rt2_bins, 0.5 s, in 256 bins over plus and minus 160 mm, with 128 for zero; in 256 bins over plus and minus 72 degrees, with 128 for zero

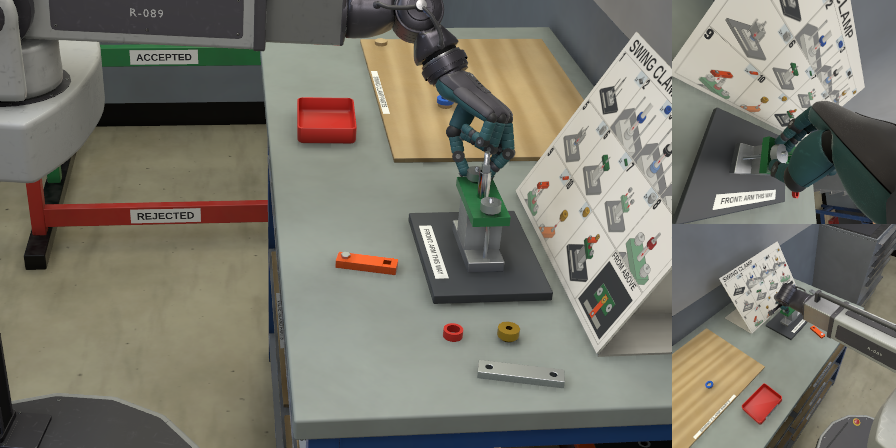R 710 -32 978, -7 -34 -94, 96 -29 4, 19, tips 16 29 121, 23 63 122, 6 64 122, -9 29 70, -16 30 60. Camera 589 -1377 1661, -5 86 -50, 100 7 3

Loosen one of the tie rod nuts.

0 126 128 127 128 128 218 244 128 128 128 128 128 128 128 128 128 128 128 125 128 129 126
